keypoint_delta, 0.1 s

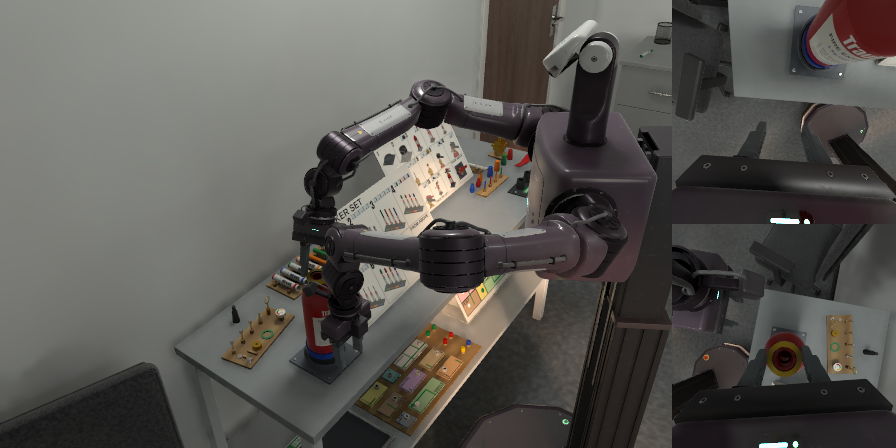R -98 820 1070, -14 93 -33, -92 0 39, 49. L -34 933 932, 1 100 0, 63 -1 78, 50. Base. Camera 1084, -4 54 84, 100 7 0

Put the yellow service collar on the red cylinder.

R500503499490500504508500497 L500500500 B500500500
